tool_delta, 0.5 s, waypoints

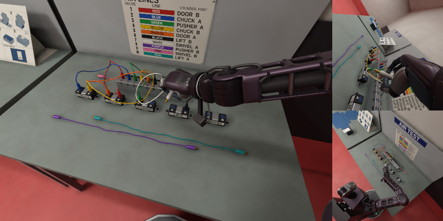R 14 334 350, -14 87 48, -84 -36 40, 3, tips 15 27 91, 16 48 92, 5 37 53, -8 37 46, -18 36 42. Base. Head 0 50. Camera 532, 0 77 64, 100 0 0

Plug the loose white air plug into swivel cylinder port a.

R440450504485479462497t503513494i502487492m500500500r500500500l500500500 B500500500 E501500
